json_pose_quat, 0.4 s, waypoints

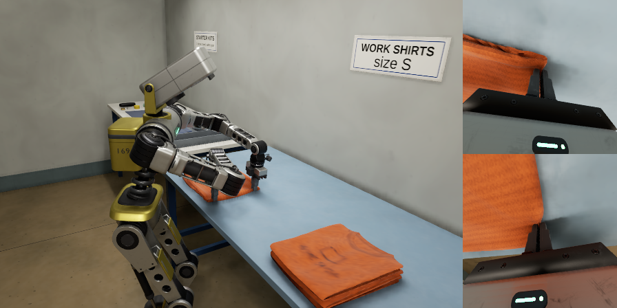R 248 136 21, -5 9 -99, 49 -86 -10, 3. L 435 243 22, -5 8 -100, 50 -86 -10, 4. Base. Camera 293 -1222 724, 2 94 -34, 100 -1 2
{"right": {"position": [0.248, 0.136, 0.021], "rotation": [0.050, -0.965, -0.256, 0.011], "gripper": 0.003}, "left": {"position": [0.435, 0.243, 0.022], "rotation": [0.047, -0.965, -0.258, 0.013], "gripper": 0.004}, "base": [0.000, 0.000, 0.000]}

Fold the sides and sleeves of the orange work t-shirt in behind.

{"right": {"position": [0.248, 0.135, 0.037], "rotation": [0.050, -0.965, -0.256, 0.016], "gripper": 0.000}, "left": {"position": [0.436, 0.244, 0.037], "rotation": [0.052, -0.965, -0.256, 0.014], "gripper": 0.000}}
